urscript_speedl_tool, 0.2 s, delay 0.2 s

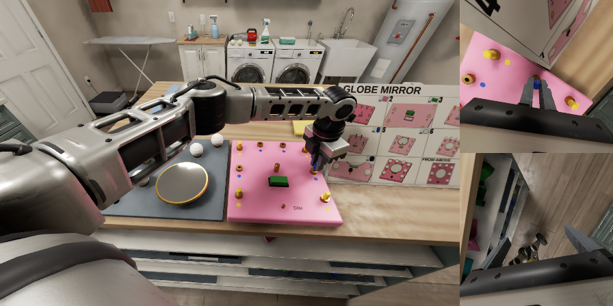R 464 335 -66, 15 98 9, 53 0 -85, 110. L 266 384 362, 17 98 5, 30 0 -95, 12. Base. Head 28 43. Camera 1351, 0 68 73, 100 0 0

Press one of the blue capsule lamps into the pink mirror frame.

speedl(in_tool([0.000, 0.000, 0.000, 0.00, 0.00, 0.00]), a=5) # right
rq_move(0) # right
speedl(in_tool([-0.003, 0.001, 0.018, 0.00, 0.00, 0.00]), a=5) # left
rq_move(255) # left
set_base([0.000, 0.000, 0.00])
set_head([0.00, 0.00])
